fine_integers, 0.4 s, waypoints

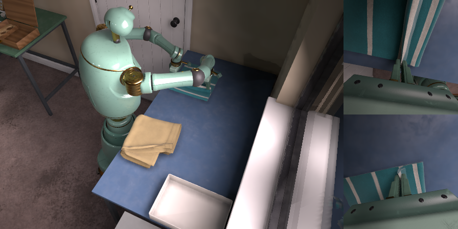R 588 -185 64, 8 -11 -99, -79 -62 0, 5. L 441 -3 63, 0 0 -100, -79 -61 0, 5. Base. Camera -218 -1207 1338, 29 56 -77, 89 -46 0
58771,-18477,6401,27673,-13423,1875,546,44088,-277,6339,28211,-13786,-64,541,0,0,0

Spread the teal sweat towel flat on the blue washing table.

60238,-17340,4353,27686,-13428,1918,2045,45566,880,4327,28222,-13778,-21,581,0,-1,0
